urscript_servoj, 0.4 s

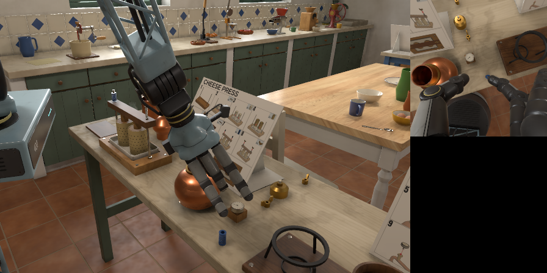R joints 66 42 58 144 55 -28 6, 548 -86 172, 44 4 -90, 6 -100 -1, 41, tips 0 -33 176, 30 123 158, 0 31 178, -30 121 160. Torso joints 584. Camera 336 -713 580, 26 87 -42, 96 -28 0
servoj([1.1443, 0.7382, 1.0054, 2.5157, 0.9657, -0.4814, 0.0973])
rq_move(186)
set_thumb([0.000, -0.033, 0.176])
set_index([0.030, 0.123, 0.158])
set_middle([0.000, 0.031, 0.178])
set_ring([-0.030, 0.121, 0.160])
set_torso([0.584])

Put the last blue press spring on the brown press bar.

servoj([1.0936, 0.8830, 0.8367, 2.4687, 0.7199, -0.5525, 0.2424])
rq_move(185)
set_index([0.030, 0.126, 0.156])
set_ring([-0.030, 0.125, 0.156])
